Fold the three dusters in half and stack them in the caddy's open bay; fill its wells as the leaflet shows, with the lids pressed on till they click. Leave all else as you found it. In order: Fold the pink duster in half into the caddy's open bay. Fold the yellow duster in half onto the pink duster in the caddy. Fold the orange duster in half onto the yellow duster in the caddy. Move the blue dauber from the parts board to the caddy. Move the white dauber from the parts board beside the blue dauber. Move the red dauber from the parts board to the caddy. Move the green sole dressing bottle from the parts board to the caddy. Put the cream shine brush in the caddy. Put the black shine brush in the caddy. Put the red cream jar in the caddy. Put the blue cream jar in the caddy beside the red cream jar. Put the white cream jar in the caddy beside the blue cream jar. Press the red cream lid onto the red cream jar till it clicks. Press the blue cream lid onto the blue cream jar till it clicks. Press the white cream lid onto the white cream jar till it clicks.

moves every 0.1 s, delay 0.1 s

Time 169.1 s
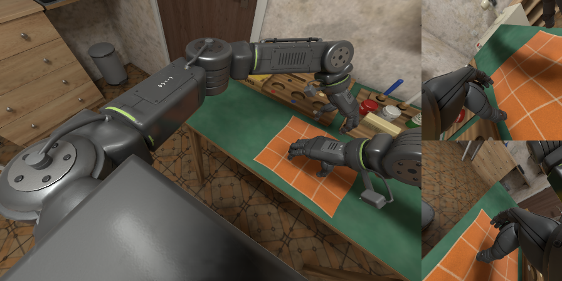C557 R565602295507599507427501568064t513501604i518577605m503577605r490578602l478576591e623556217 L596602327508600503427504568063t513499604i518423606m504423605r489423602l476421590e505557331 E534557

R500527498 L505527496
R500527499500502500500 L503527498500501500500
R500523500 L501522499
R500517500 L500517500
R499510500 L499509500e505502497
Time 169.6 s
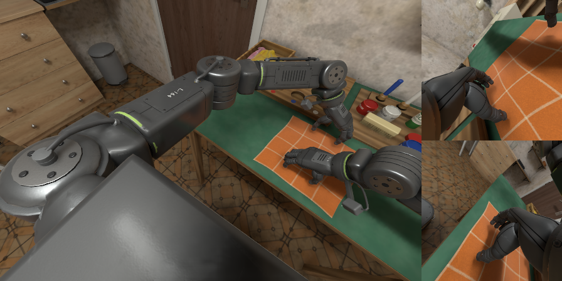C557 R566613295508599507429501570064t513501604i518577605m503577605r490578602l478576591e623561217 L598613326508600502429504570063t513499604i518423606m504423605r489423602l476421590e508562328 E534557

L499504499
hold
hold
hold
hold
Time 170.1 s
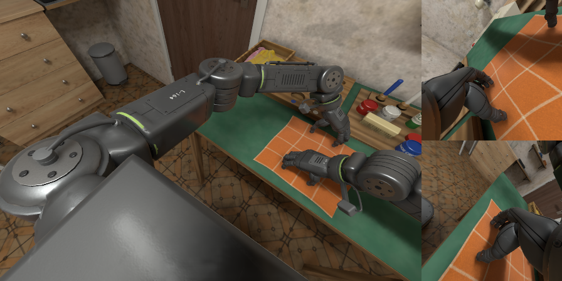C557 R566615295508599507429501570064t513501604i518577605m503577605r490578602l478576591e622562217 L598615326508600502429504570063t513499604i518423606m504423605r489423602l476421590e508562328 E534557

hold
hold
hold
hold
hold
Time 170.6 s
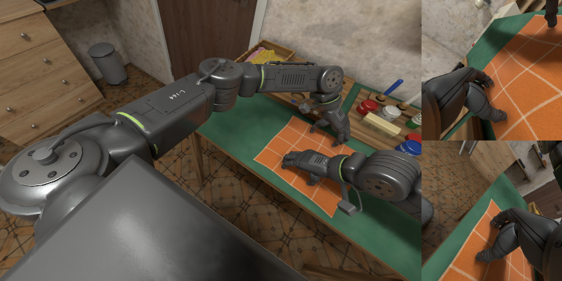C557 R566615295508599507429501570064t513501604i518577605m503577605r490578602l478576591e622562217 L598615326508600502429504570063t513499604i518423606m504423605r489423602l476421590e508562328 E534557

hold
hold
hold
hold
hold
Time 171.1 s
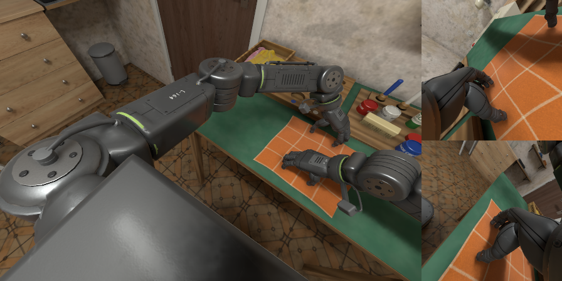C557 R566615295508599507429501570064t513501604i518577605m503577605r490578602l478576591e622562217 L598615326508600502429504570063t513499604i518423606m504423605r489423602l476421590e508562328 E534557

hold
hold
hold
hold
hold
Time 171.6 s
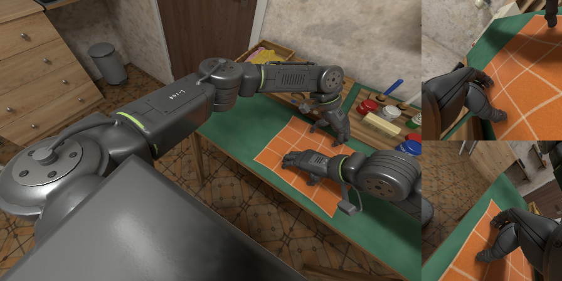C557 R566615295508599507429501570064t513501604i518577605m503577605r490578602l478576591e622562217 L598615326508600502429504570063t513499604i518423606m504423605r489423602l476421590e508562328 E534557

hold
hold
R499500499 L498500500
R499501499 L498501500
R499502500 L499502500
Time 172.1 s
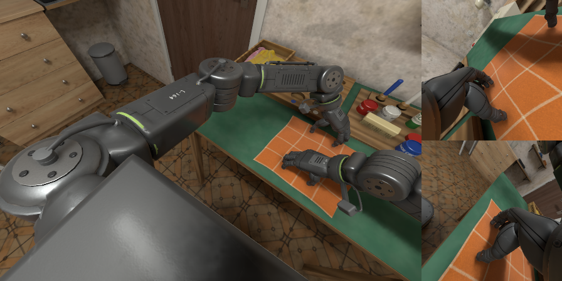C557 R566615295508599507429501570064t513501604i518577605m503577605r490578602l478576591e623562217 L598615326508600502429504570063t513499604i518423606m504423605r489423602l476421590e508562328 E534557

R499503500 L499502499
R499503500 L499503499
R499503500 L499503499
R499503500
L499503500
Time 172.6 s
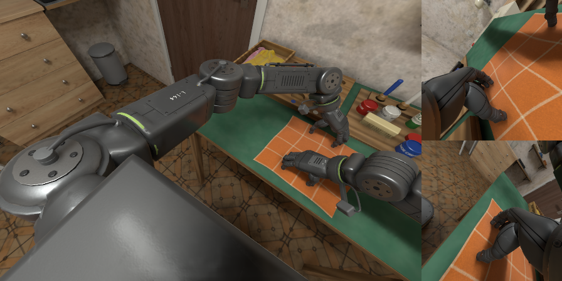C557 R566616295508599507429501570064t513501604i517577605m503577605r490578602l478576591e622563217 L598616327508600502429504570064t512499604i518423606m504423605r489423602l476421590e509563327 E534557

hold
R499502500
L498502500
hold
hold
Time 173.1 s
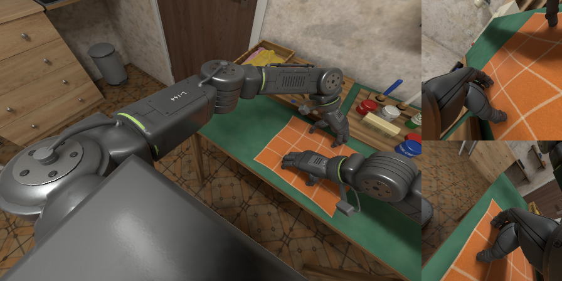C557 R566616295507599508429500570064t513501604i517577605m503577605r490578602l478576591e623563217 L598617327507600503429503570064t512500604i518423606m504423605r489423602l476421590e509563327 E534557

hold
Lt502492501
Lt503479501
Lt503474502
Lt503473501
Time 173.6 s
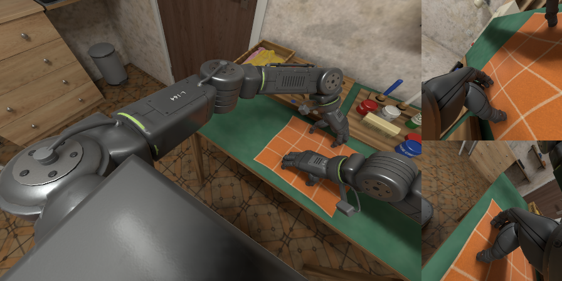C557 R566616295507599508429500570064t513501604i517577605m503577605r490578602l478576591e623563217 L598616327507600503429503570063t512498604i518423606m504423605r489423602l476421590e509563327 E534557

Lt503472500
L501504498
Lt503477498
hold
hold
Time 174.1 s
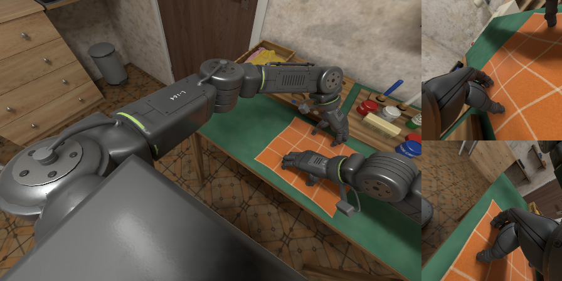C557 R566616295508599507429500571063t513501604i517576605m503577605r490578602l478576591e623563217 L598616327507600503429503570052t513487607i518423606m504423605r489423602l476421590e510563327 E534557

Ri501487500m500487500r500488500l496501500
Ri502489502m500489502r499485501l495493502
Ri503491502r499486501l495492502
Ri502491502m500490502r500488500l498491502
Ri502488501m500489500r501488499l501492501
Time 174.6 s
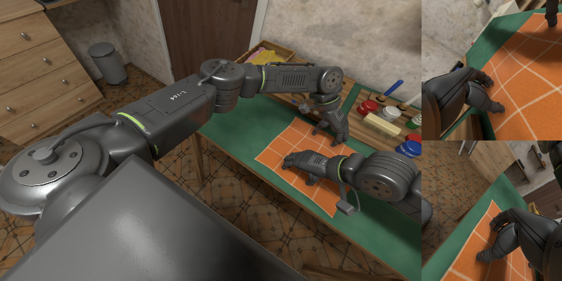C557 R566616295508599508429500571057t513501604i518574606m503567607r489565603l473571593e623563217 L598616327507600503429503570051t513487607i518423606m504423605r489423602l476421590e510562327 E534557

Ri501486500m500488499l502493500
Ri501485500m500487498l502495500
Rm500489498l502496499
Ri500485500l502495499
Ri500484499
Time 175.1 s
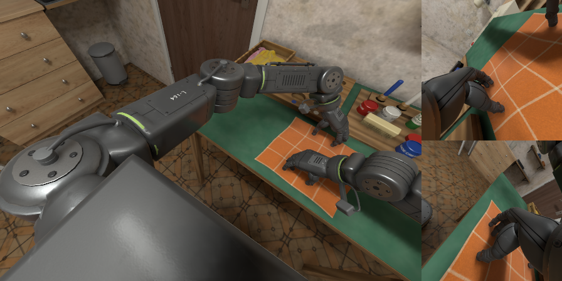C557 R566616296507599508429499571047t513501605i518571608m503551606r490553602l475560593e623563217 L598616327507600503429503570051t513487607i518423606m504423605r489423602l476421590e510562327 E534557

Ri500483499l501495499
Ri500483499l501497499
Ri500483499
Ri500483499
Ri500482498
